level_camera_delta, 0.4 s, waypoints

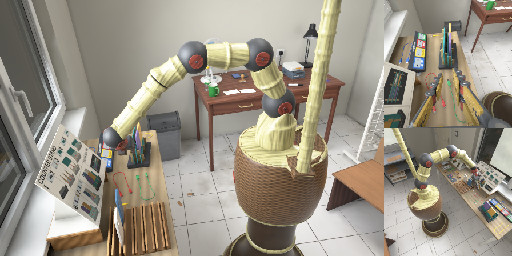R -340 733 1074, -6 70 71, 99 -1 10, 24. Base. Camera 871, -3 51 86, 100 6 0

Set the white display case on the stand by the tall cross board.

R506504333500496500499 B500500500
